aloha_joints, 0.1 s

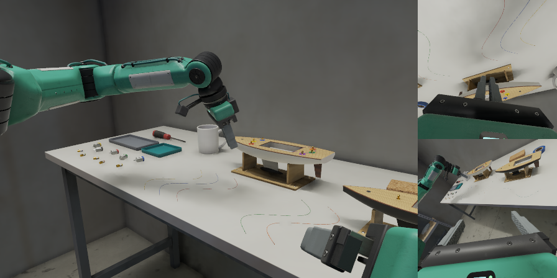R joints 44 21 -21 97 -88 87 -15, 608 -66 975, -2 90 -43, 89 -18 -42, 110. L joints 70 87 -65 113 72 -83 40, 519 548 925, 31 20 -93, -26 96 12, 8. Torso joints 537. Camera 477 -300 1153, -2 97 -25, 100 1 -4
[1.217, 1.515, -1.140, 1.970, 1.261, -1.454, 0.697, 0.08, 0.773, 0.371, -0.365, 1.699, -1.528, 1.517, -0.268, 1.00, 0.537]

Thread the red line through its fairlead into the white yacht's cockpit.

[1.166, 1.606, -1.153, 2.078, 1.312, -1.421, 1.152, 0.00, 0.773, 0.370, -0.366, 1.699, -1.529, 1.517, -0.268, 1.00, 0.537]
